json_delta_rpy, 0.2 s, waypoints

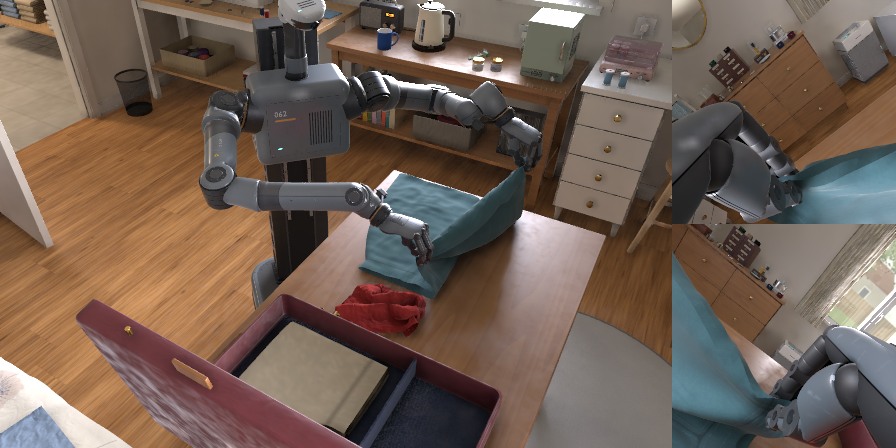R 591 200 114, 32 32 -89, 64 63 45, 2, tips 16 34 124, 24 51 125, 6 54 127, -13 48 121. L 405 573 201, 18 17 -97, -73 -64 -24, 0, tips 17 -34 124, 24 -51 125, 6 -50 126, -13 -48 121. Base. Camera 1570 -266 1054, -76 19 -62, 25 97 -2

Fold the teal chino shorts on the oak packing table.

{"right": {"position": {"x": -2.7, "y": 15.6, "z": 0.2}, "rotation": {"roll": -0.1, "pitch": 0.0, "yaw": 1.7}, "grip": 0.00, "thumb": {"thumb_x": 5.1, "thumb_y": 37.1, "thumb_z": -17.0}, "index": {"index_x": -2.1, "index_y": -22.9, "index_z": -11.3}, "middle": {"middle_x": 0.0, "middle_y": -15.0, "middle_z": -7.7}, "ring": {"ring_x": 0.5, "ring_y": -0.2, "ring_z": -0.1}}, "left": {"position": {"x": -13.6, "y": 11.0, "z": -0.3}, "rotation": {"roll": 0.0, "pitch": 0.5, "yaw": 1.5}, "thumb": {"thumb_x": 5.0, "thumb_y": -36.7, "thumb_z": -17.9}, "index": {"index_x": -2.0, "index_y": 22.5, "index_z": -11.2}, "middle": {"middle_x": 0.0, "middle_y": 13.2, "middle_z": -7.2}, "ring": {"ring_x": 0.5, "ring_y": 0.0, "ring_z": 0.0}}, "base": {"forward": -2.5, "left": 0.0, "turn_left": -1.2}}
